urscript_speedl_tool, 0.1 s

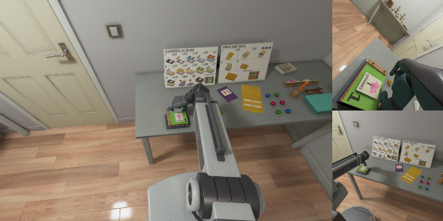R 76 782 543, 4 99 14, -100 3 4, 25, tips 16 18 106, 16 79 105, 7 36 87, -8 32 78, -18 32 70. Base. Camera 864, 0 82 57, 100 0 0

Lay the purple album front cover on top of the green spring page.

speedl(in_tool([-0.183, -0.139, 0.012, -0.08, -0.77, 0.40]), a=5)
rq_move(185)
set_thumb([0.000, 0.000, 0.000])
set_index([0.000, 0.000, 0.000])
set_middle([0.000, 0.000, 0.000])
set_ring([0.000, 0.000, 0.000])
set_little([0.000, 0.000, 0.000])
set_base([0.000, 0.000, 0.00])
